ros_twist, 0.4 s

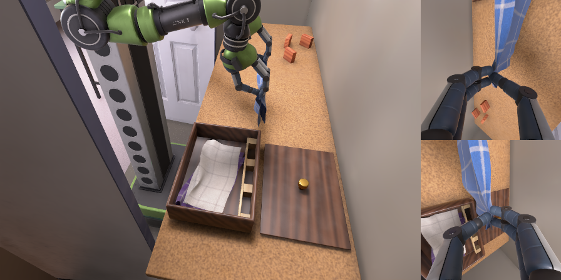R 373 -179 1034, 56 1 -83, 83 1 56, 0, tips 0 -8 142, 12 7 145, -12 5 144. L 373 11 1035, 57 1 -82, -82 -1 -57, 0, tips 0 7 143, 12 -5 145, -12 -5 145. Base. Camera 354 -759 1451, -14 66 -74, 98 20 0

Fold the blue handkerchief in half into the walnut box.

right_twist: {linear: {x: 0.032, y: -0.240, z: -0.001}, angular: {x: -0.02, y: 0.00, z: -0.01}}
right_gripper: {position: 0.000}
right_thumb: {thumb_x: 0.000, thumb_y: 0.003, thumb_z: 0.000}
right_index: {index_x: 0.000, index_y: 0.000, index_z: 0.000}
right_middle: {middle_x: 0.000, middle_y: -0.005, middle_z: -0.001}
left_twist: {linear: {x: 0.029, y: -0.243, z: 0.000}, angular: {x: 0.00, y: 0.00, z: 0.00}}
left_gripper: {position: 0.000}
left_thumb: {thumb_x: 0.000, thumb_y: 0.000, thumb_z: 0.000}
left_index: {index_x: 0.000, index_y: 0.000, index_z: 0.000}
left_middle: {middle_x: 0.000, middle_y: 0.000, middle_z: 0.000}
cmd_vel: {linear: {x: 0.000, y: 0.000}, angular: {z: 0.000}}
